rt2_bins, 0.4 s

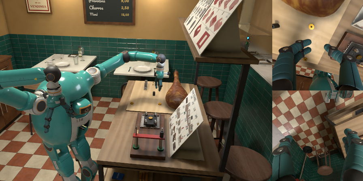R 301 -321 1194, 0 0 -100, 0 100 0, 126, tips 0 -75 146, 12 74 147, -12 74 147. L 424 544 1060, -1 1 -100, 63 -77 -1, 32, tips 0 25 146, 12 -24 147, -12 -24 147. Base. Camera 1038 -911 1767, -44 79 -42, 87 49 1

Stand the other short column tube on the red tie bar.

0 128 128 128 128 128 128 0 128 128 128 128 128 128 128 128 128 88 190 105 128 126 125 191 128 128 128 128 128 128 128 128 128 128 128 128
